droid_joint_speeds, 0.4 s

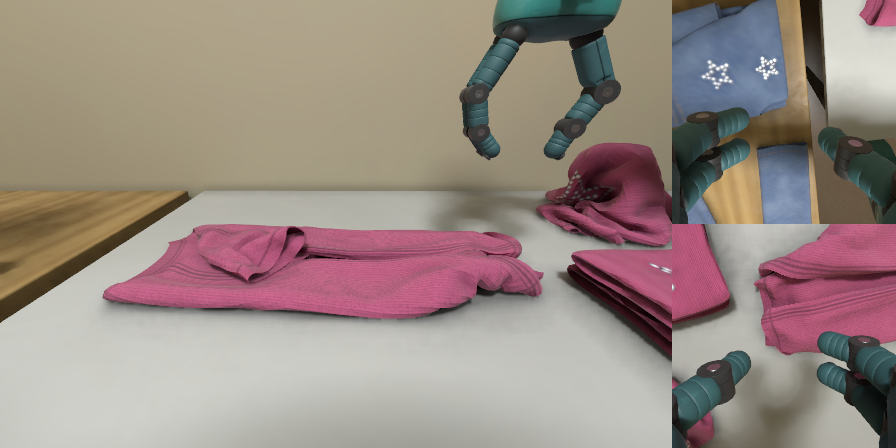R joints 98 66 -56 108 95 -100 -14, 479 -184 139, -1 0 -100, 19 98 0, 44, tips 0 -31 146, 12 30 147, -12 30 147. L joints 114 114 -65 126 -62 100 -59, 342 366 246, 1 0 -100, -19 -98 0, 45, tips 0 32 145, 12 -31 147, -12 -31 146. Torso joints 407. Base. Head 0 23. Camera 192 0 172, 92 0 -39, 0 -100 0

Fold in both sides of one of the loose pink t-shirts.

[-0.05, 0.02, -0.01, 0.09, -0.02, 0.05, 0.48, 0.76, 0.000, 0.009, -0.003, 0.000, -0.004, 0.000, 0.000, -0.003, 0.000, 0.00, 0.00, 0.00, 0.00, 0.00, 0.00, 0.00, 0.64, 0.000, 0.000, 0.000, 0.000, 0.000, 0.000, 0.000, 0.000, 0.000, 0.000, 0.000, 0.000, 0.000, 0.00, 0.00]
